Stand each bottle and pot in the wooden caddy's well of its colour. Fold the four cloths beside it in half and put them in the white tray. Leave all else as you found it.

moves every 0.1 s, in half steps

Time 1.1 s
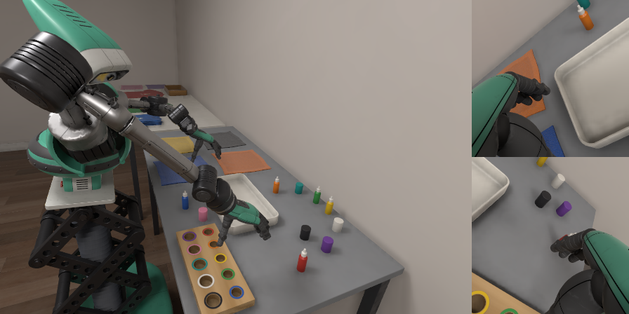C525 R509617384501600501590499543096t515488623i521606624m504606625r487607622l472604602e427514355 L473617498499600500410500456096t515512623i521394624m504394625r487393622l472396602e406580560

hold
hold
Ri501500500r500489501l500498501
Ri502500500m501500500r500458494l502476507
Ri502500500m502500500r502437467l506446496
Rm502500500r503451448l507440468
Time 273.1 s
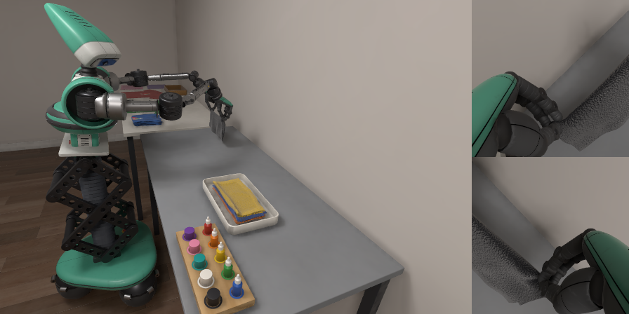C525 R485604610500600500580500560000t517544622i522552623m506557625r490543556l478542551e433568517 L462607659500600500402500478000t516455622i523441626m506444624r490457556l478458551e354565656

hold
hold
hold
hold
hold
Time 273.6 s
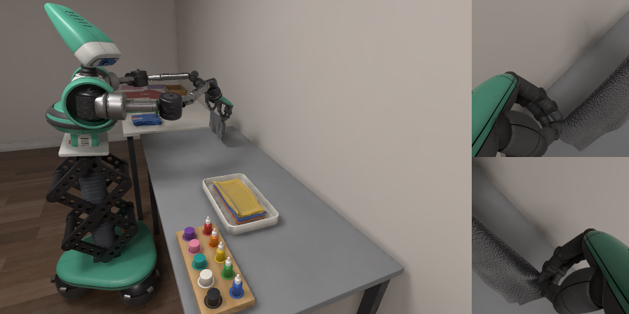C525 R485604610500600500580500560000t517544622i522552623m506557625r490543556l478542551e433568517 L462607659500600500402500478000t516455622i523441626m506444624r490457556l478458551e354565656

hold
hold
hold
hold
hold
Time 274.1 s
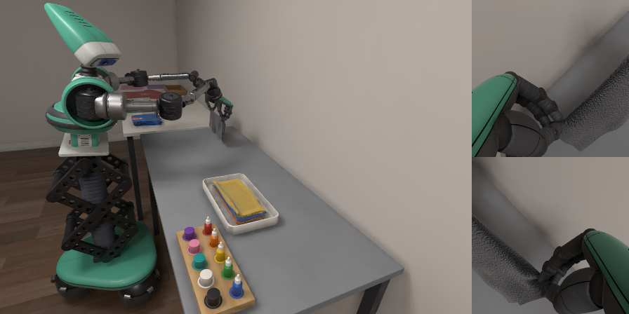C525 R485604610500600500580500560000t517544622i522552623m506557625r490543556l478542551e433568517 L462607659500600500402500478000t516455622i523441626m506444624r490457556l478458551e354565656

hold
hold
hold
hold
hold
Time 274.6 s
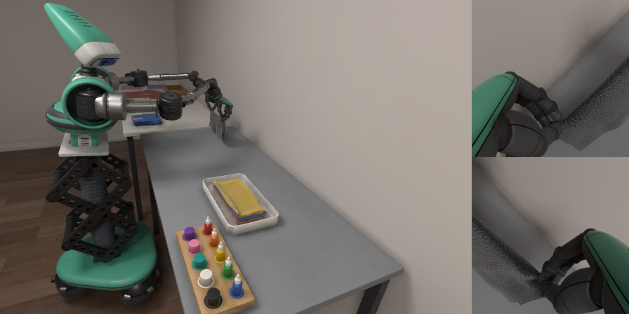C525 R485604610500600500580500560000t517544622i522552623m506557625r490543556l478542551e433568517 L462607659500600500402500478000t516455622i523441626m506444624r490457556l478458551e354565656

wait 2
B500499500
B500493500
R501500499 B500484500
B500473500
B499463499
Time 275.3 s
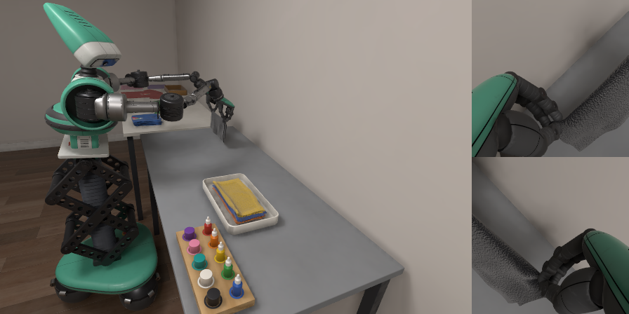C525 R488604603500600500580500560000t517544622i522552623m506557625r490543556l478542551e436568511 L465607653500600499402500478000t516455622i523441626m506444624r490457556l478458551e356565650

B499455499
B499448500
B499442500
B499438500
B499436499
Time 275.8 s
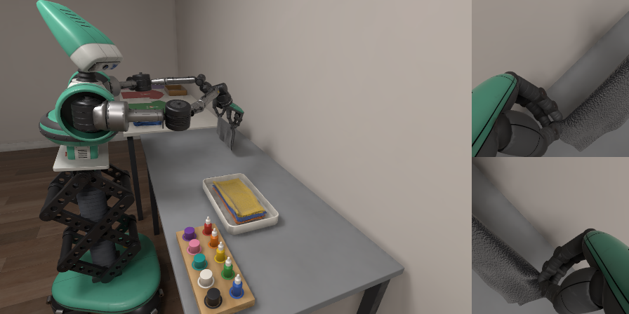C525 R500604575500600500580500560000t517544622i522552623m506557625r490543556l478542551e448568485 L478607625500600499402500478000t516455622i523441626m506444624r490457556l478458551e368565624

B499435499
B499437500
B499440500
B499445499
B499452500
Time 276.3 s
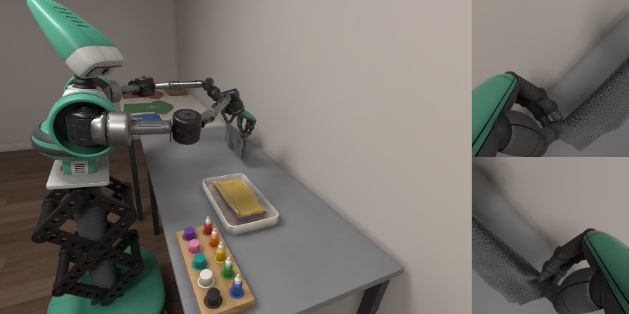C525 R514604546499600500580500560000t517544622i522552623m506557625r490543556l478542551e461568455 L491607595500600500402500479000t516455622i523441626m506444624r490457556l478458551e382565595

B500460500
B500468500
B500479500
B499490500
hold
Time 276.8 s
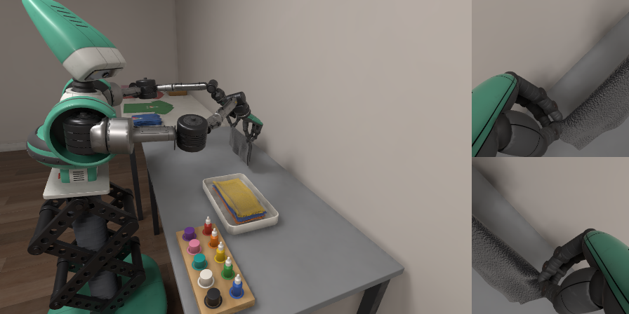C525 R519605534499600500580500560000t517544622i522552623m506557625r490543556l478542551e467568442 L497607584500600500402500479000t516455622i523441626m506444624r490457556l478458551e388565582

hold
hold
hold
hold
hold
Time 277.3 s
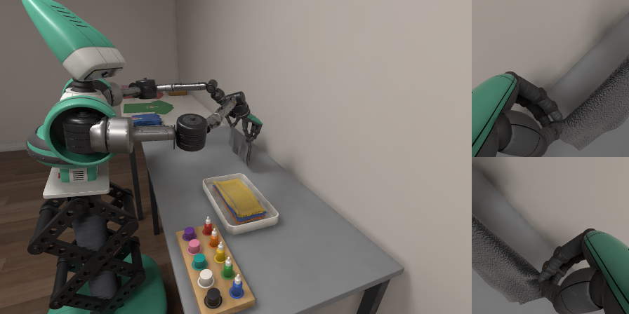C525 R519605535499600500580500560000t517544622i522552623m506557625r490543556l478542551e467568442 L496607584500600500402500479000t516455622i523441626m506444624r490457556l478458551e388565582

hold
R499498501 L499500501
hold
hold
hold
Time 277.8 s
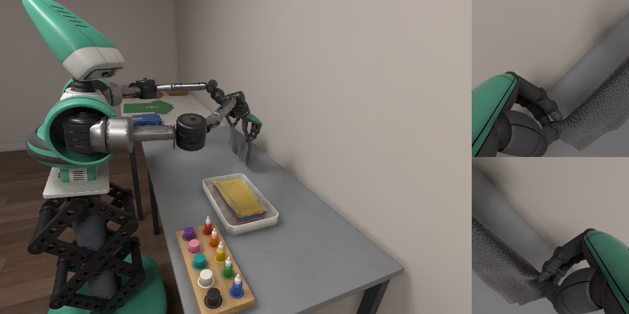C525 R519604535500600500580500560000t517544622i522552623m506557625r490543556l478542551e467568442 L496607585500600500402500479000t516455622i523441625m506444624r490457556l478458551e388565582

hold
hold
hold
hold
hold
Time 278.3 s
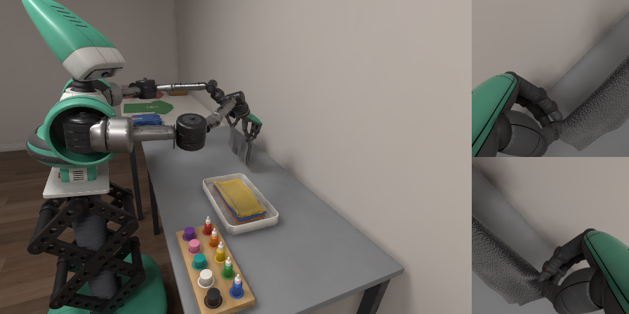C525 R519604535500600500580500560000t517544622i522552623m506557625r490543556l478542551e467568442 L496607585500600500402500479000t516455622i523441625m506444624r490457556l478458551e388565582

hold
hold
hold
hold
hold
hold
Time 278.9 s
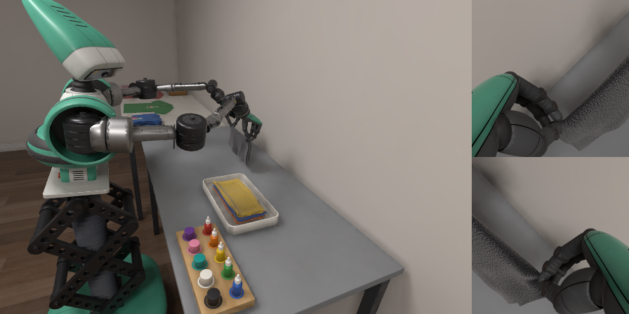C525 R519604535500600500580500560000t517544622i522552623m506557625r490543556l478542551e467568442 L496607585500600500402500479000t516455622i523441625m506444624r490457556l478458551e388565582

R501500490 L501498490
R504498477 L503496479
R508496458 L508494461
R511494443 L510492447i498515494
R513494434500502500500 L511490437
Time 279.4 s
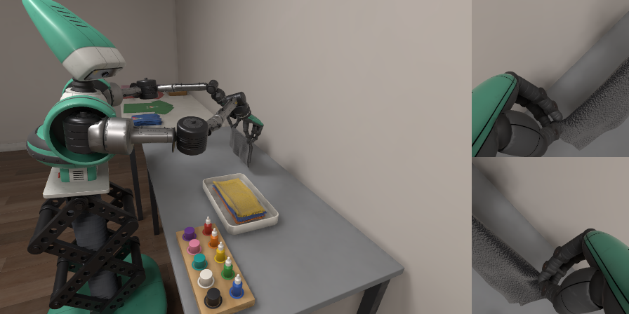C525 R520604528500600500580500560000t517544622i522552623m506557625r490543556l478542551e469569434 L498606577500600500402500479000t516455622i524441625m506444624r490457556l478458551e390565580

R513492431 L512490433
R513492431 L512492433500502500500
R514492430e504498439 L513492431m499511494e523490483
R514494430e501496439 L512492433t501479490e526488480
R513494428 L513494431e524490479
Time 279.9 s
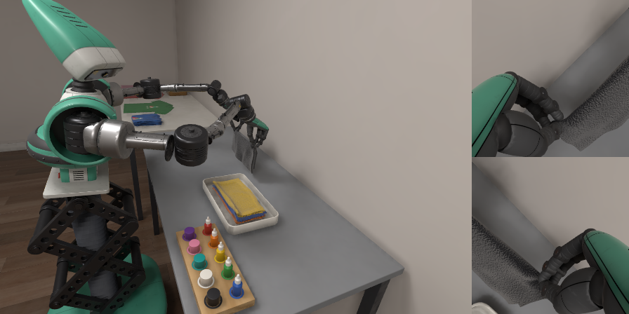C525 R524602510500600500581500559000t517544622i522552623m506557625r490543556l478542551e471569418 L502604559500600500402500479000t517455622i525442625m505445624r490457556l478458551e396563576

R513496428 L513494431
R514498427 L512498430
R514496427 L513498428
R514498427 L513498428
R516498425 L513498428
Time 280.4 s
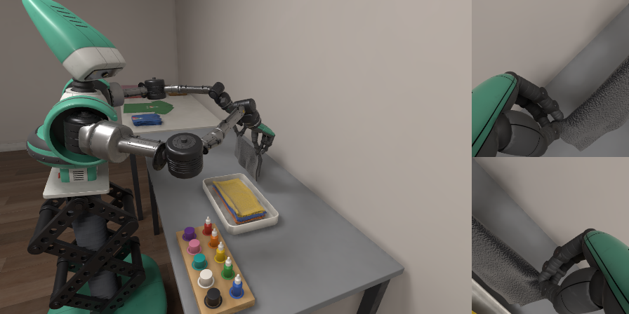C525 R528601491500600500581500559000t517544622i522552623m506557625r490543556l478542551e469571402 L506603540500600500402500480000t517455622i525442626m505445624r490457556l478458551e404562569

R514498427 L512498430
R514498427e483494450 L512498430e529490462
R516498428e482490451 L514498430
R516498428 L513498431
R513502431 L512502433
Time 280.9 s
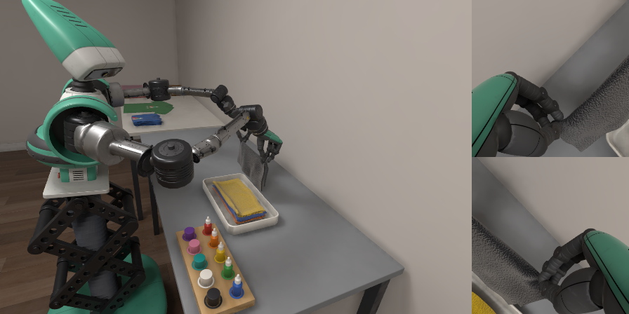C525 R532601474500600500581500559000t517544622i522552623m506557625r490543556l478542551e464570389 L510603523500600499402500479000t517455622i525442626m505445624r490457556l478458551e412561559

R512502436 L512502438
R512504441 L511506446
R511508448 L509508454
R510512456 L506510460
R507516466 L505516467
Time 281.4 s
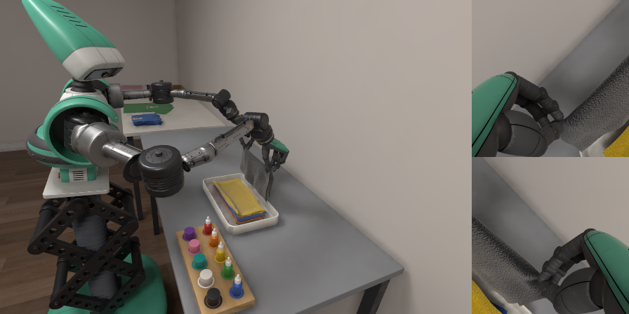C525 R535603457500600500581500559000t517544622i522552623m506557625r490543556l478542551e460570381 L513605507500600500402500480000t517455622i525441626m505445624r490457556l478458551e417562549

R504518474 L503520476
R499520480 L498522485e504502493
R492524488 L491524492
R487524491500502497500 L484522494501500499500
R481520491 L480522495503500497500
